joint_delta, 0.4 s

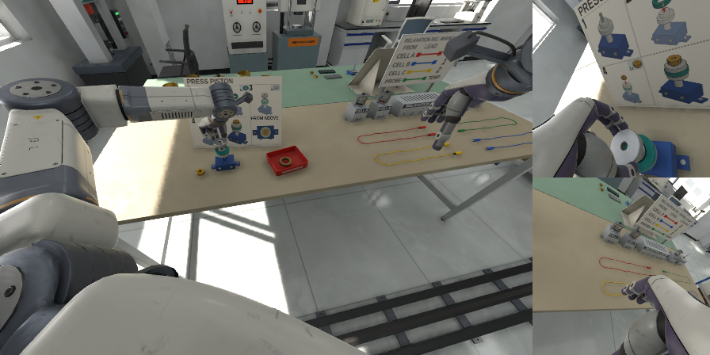R joints 88 41 -57 101 -117 99 -131, 594 -195 1138, 0 0 -100, 100 0 0, 96, tips 15 -12 123, 21 106 124, 4 106 125, -13 107 122, -28 104 102. L joints 104 58 -111 101 60 -91 109, 569 401 954, 0 0 -100, -42 -91 0, 43, tips 15 -18 124, 24 -76 126, 7 -76 125, -10 -43 56, -22 -42 51. Torso joints 664. Head 22 49. Camera 123 30 1373, 61 25 -75, 37 -93 0

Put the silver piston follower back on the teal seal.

L497498499497498502501485t501483497i499509499m500509498r500500500l501501501
